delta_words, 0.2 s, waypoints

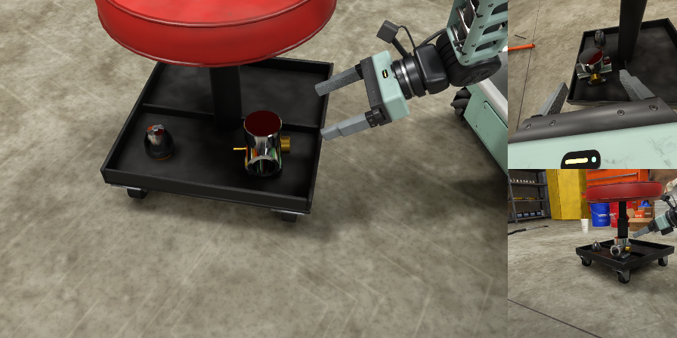R 106 552 595, -88 47 0, 0 0 100, 96. Camera 775, -2 76 65, 100 2 0

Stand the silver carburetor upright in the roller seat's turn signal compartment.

done
